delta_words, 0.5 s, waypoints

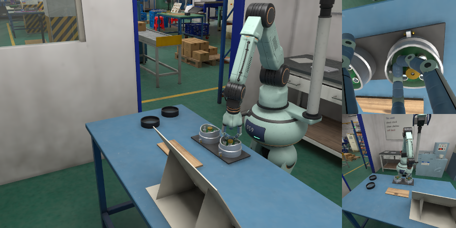R 281 676 1288, 3 99 16, -18 17 -97, 49, tips 0 -85 146, 6 1 143, -6 1 143. Base. Camera 749, 0 39 92, 100 0 0

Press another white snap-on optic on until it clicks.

R right 3 up 7 tipaway 1 cw 4 open 7t500500500i495507502m507506501 B500500500
